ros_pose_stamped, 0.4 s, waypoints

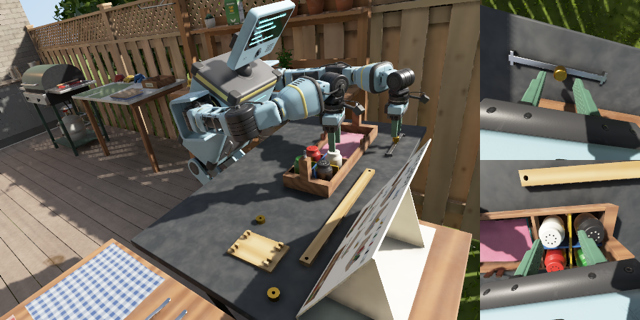R 576 -96 939, 0 0 -100, 16 -99 0, 58. L 694 217 865, 0 0 -100, 1 -100 0, 46. Base. Camera 966 -983 1425, -61 64 -47, 77 62 -17
right_pose: {position: {x: 0.5756, y: -0.0963, z: 0.9386}, orientation: {x: -0.997, y: -0.080, z: -0.001, w: 0.001}}
right_gripper: {position: 0.0584}
left_pose: {position: {x: 0.6942, y: 0.2174, z: 0.8650}, orientation: {x: -1.000, y: -0.005, z: 0.001, w: 0.000}}
left_gripper: {position: 0.0459}
base: {forward: 0.0000, left: 0.0000, turn_left: 0.000}

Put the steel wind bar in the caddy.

right_pose: {position: {x: 0.5992, y: -0.1290, z: 0.9531}, orientation: {x: -0.978, y: -0.208, z: -0.001, w: 0.002}}
left_pose: {position: {x: 0.6944, y: 0.2174, z: 0.8567}, orientation: {x: -1.000, y: -0.005, z: 0.001, w: 0.000}}
base: {forward: -0.0001, left: 0.0000, turn_left: 0.000}
